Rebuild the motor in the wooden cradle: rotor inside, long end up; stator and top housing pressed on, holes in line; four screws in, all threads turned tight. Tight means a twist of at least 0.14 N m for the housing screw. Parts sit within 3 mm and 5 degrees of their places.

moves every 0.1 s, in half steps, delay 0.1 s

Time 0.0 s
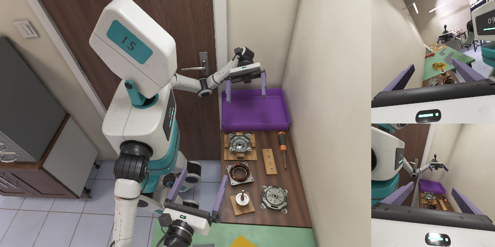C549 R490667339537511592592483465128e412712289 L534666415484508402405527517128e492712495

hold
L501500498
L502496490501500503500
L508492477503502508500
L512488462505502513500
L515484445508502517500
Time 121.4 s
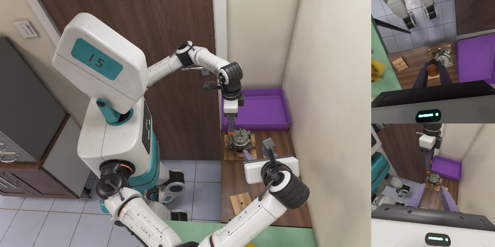C549 R531664354493564577600500509050e476660276 L518688402500600499523501597029e481638465

hold
hold
L499498502500496500500
L501490503500486500500
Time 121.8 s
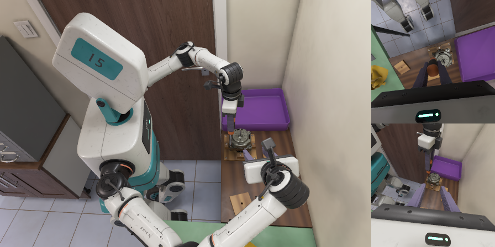C549 R531664354493564577600500509050e476660276 L518688402500600500524500597029e481638465

L501488503500450500500
L503494499502410501500
L502498501500394500500e494480498
L502498501500392500500
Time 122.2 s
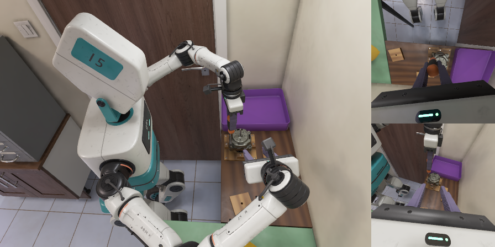C549 R531664354493564577600500509050e476660276 L519687402500600500467499594029e480635464

L501500503500390500500
L501500503500390500500
L500498500501390498500
L499500502500390500500
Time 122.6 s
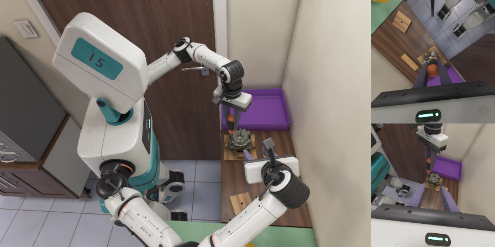C549 R531664354493564577600500509050e476660276 L519686402500600501408500539029e479632464

L499500502500390500500e489480504
L498500504500390500500
L495498502501392498500
L496500500501392498500
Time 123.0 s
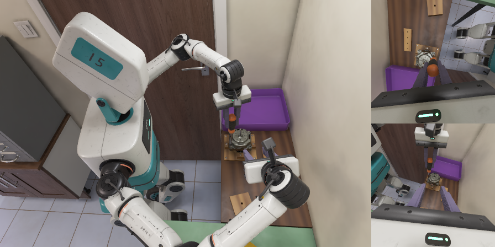C549 R531664354493564577600500509050e476659276 L518687403500600501409500458029e477628465

L497498501500390500500
L498500499500390500500e486476496
L498500499500390500500
L498498499500390500500
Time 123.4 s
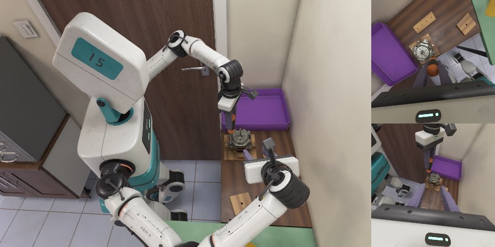C549 R531664354493564577600500509050e476660276 L518687403500600500471500404029e475623464

L498498499500390500500
L496500498501392498500
L494500498501392498500
L499498497500390500500e485474485
